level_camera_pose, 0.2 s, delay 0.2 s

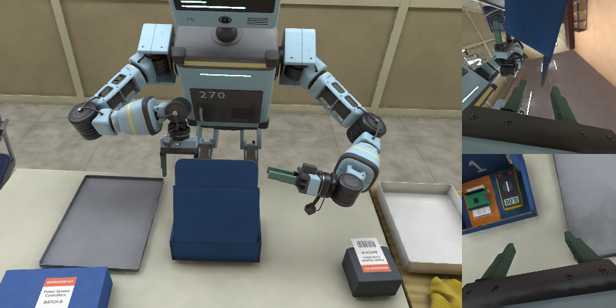R -154 798 909, -1 95 -32, -100 0 5, 90. L 120 668 766, -98 -17 14, -5 -46 -88, 44. Base. Camera 934, 1 62 79, 100 -1 0
R462700477499595468400500505090 L530667441402483514495454412044 B500500500

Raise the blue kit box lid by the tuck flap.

R462700477499595468400501505090 L521664440402483512496458409044
